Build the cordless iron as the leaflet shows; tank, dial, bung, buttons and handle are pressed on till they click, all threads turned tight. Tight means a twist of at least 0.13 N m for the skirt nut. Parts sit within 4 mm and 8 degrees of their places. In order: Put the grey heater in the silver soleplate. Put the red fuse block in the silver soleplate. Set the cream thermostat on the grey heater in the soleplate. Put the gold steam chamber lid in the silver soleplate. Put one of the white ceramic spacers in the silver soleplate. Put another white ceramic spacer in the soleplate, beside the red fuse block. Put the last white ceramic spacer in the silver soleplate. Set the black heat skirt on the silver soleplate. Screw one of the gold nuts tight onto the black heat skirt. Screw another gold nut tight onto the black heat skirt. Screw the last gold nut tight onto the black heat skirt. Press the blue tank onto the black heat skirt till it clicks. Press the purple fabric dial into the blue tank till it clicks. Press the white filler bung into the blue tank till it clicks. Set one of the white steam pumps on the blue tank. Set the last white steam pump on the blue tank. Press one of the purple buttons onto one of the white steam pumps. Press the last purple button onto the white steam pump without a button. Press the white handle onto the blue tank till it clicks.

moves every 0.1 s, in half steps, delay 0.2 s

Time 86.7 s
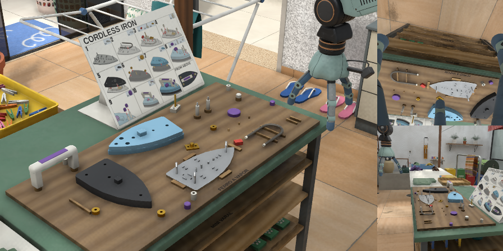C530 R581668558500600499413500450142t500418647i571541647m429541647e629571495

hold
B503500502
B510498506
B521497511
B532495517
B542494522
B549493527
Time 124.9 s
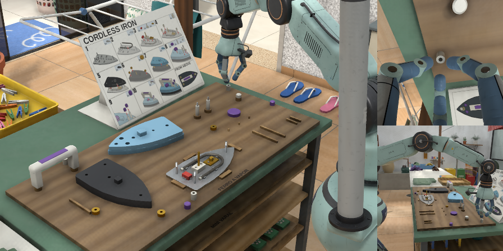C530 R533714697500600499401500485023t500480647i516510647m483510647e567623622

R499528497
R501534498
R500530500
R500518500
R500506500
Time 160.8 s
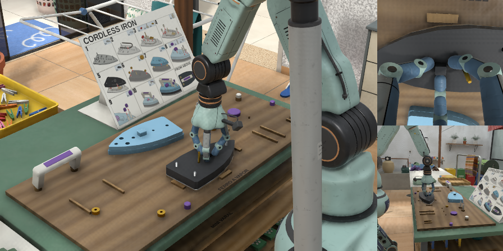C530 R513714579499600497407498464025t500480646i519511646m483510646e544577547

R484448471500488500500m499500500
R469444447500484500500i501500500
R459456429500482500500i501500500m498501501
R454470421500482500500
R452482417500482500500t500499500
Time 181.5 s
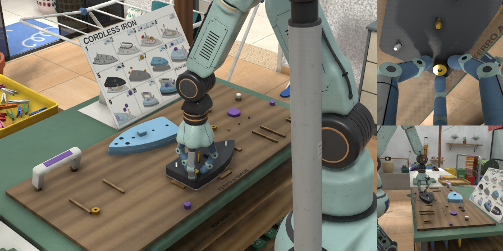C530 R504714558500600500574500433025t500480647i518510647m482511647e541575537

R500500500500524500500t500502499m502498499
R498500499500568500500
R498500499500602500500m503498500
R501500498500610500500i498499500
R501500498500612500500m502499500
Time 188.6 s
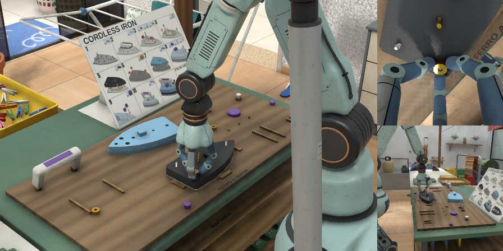C530 R504714558500600500574500433019t500483647i516509647m485508647e541575537

R500500500500526500500t500505498i494496497m505497497
R500500500500570500500t500505498i493496497m506496497
R500500500500600500500t500506497i492496496m507495496
R500498500500610500500t500507497i491496496m508494496
R500498500500612500500t500508496i489495495m509494495
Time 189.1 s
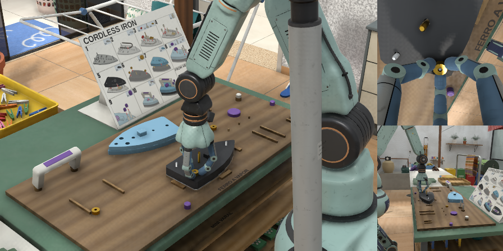C530 R504714558500600500539500408015t500485646i514507646m487508646e541575537

R500500500500610500500t500509496i488494494m510493494
R500500500500612500500
R500498500499612502500m510492494
R500498500499612502500
R500500500500612500500
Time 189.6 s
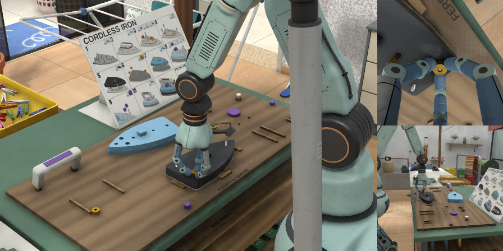C530 R504714558500600500449500414014t500485646i514507646m487508645e541575537

R500500500500612500500
R500498500500610500500
R500498500499612502500
R500500500499612502500
R500500500500612500500
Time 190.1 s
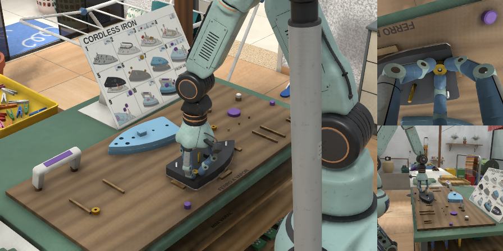C530 R504714558500600500400500501014t500485646i513507646m487507645e541575537

R500498500500612500500
R500498500499612502500
R500500500499612502500
R500500500500612500500
R500498500500612500500
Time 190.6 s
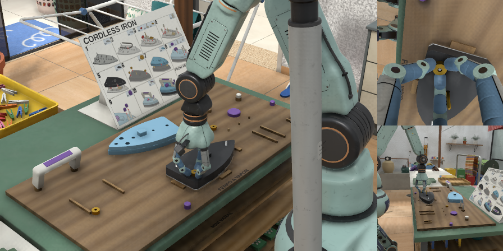C530 R504714558500600500451500587014t500485646i513507646m487507646e541575537

R501498498499610502500
R500500500499612502500
R498500499500612500500
R498498499500610500500
R500500500500612500500
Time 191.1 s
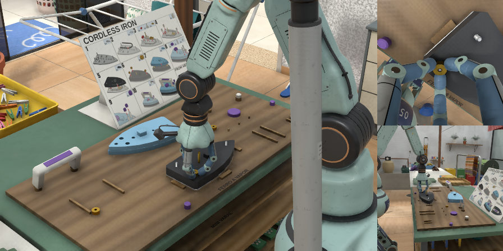C530 R504714558500600500551500586014t500485646i513508646m487507646e541575537

R500500500500612500500
R500498500500612500500
R500498500500612500500
R500500500500586500500t500505498i494497497m505496497
R500500500500542500500t500501500i499500500m501500500
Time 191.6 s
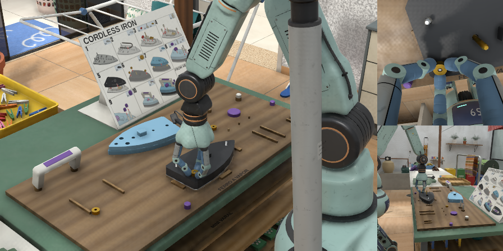C530 R504714558500600500599500489014t500485646i513508646m487507646e541575537

Rt500498500i502501500m498501500
Rt500496500i503502500m497502500
R500500500500500500500
Ri502501500m498501500
Rt500498500m498501500
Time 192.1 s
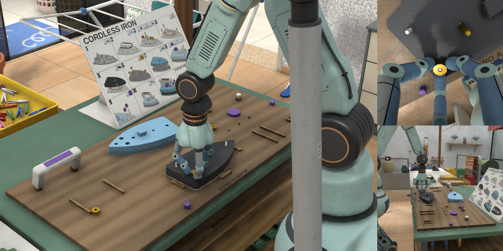C530 R504714558500600500596500471020t500482646i516509646m485509646e541575537

Ri501501500
R500500500500476500500t500498500i501501500
R500500500500434500500m499500500
R500500500500404500500m499500501
R500500500500392500500
R500500500500392500500
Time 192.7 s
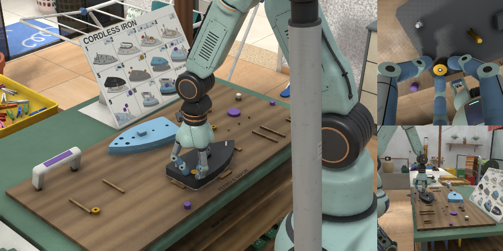C530 R504714558500600500599500513026t500479646i518511646m482510646e541575537

R500500500500394500500
R500500500500394500500
R500500500500392500500
R500500500500392500500
R500500500500392500500
